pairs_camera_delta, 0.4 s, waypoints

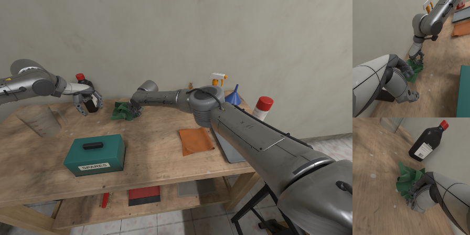R -231 -18 851, 2 67 75, -89 -33 32, 0, tips 18 46 131, 25 61 134, 7 60 134, -11 47 60. L -376 -38 637, 0 74 67, -53 57 -63, 50, tips 13 -18 134, 25 -84 135, 7 -84 136, -11 -44 72. Base. Head -8 42. Camera 735, 0 -74 -67

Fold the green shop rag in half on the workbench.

R: position x=+20 y=-8 z=-27 grip=+1 thumb thumb_x=+0 thumb_y=+7 thumb_z=-3 index index_x=-1 index_y=-6 index_z=-2 middle middle_x=+0 middle_y=-4 middle_z=-2 ring ring_x=+0 ring_y=+0 ring_z=+0 | L: position x=+1 y=+0 z=+0 grip=+1 thumb thumb_x=+0 thumb_y=+0 thumb_z=+0 index index_x=+0 index_y=+0 index_z=+0 middle middle_x=+0 middle_y=+0 middle_z=+0 ring ring_x=+0 ring_y=+0 ring_z=-1 | base forward=+0 left=+0 turn_left=+0.0
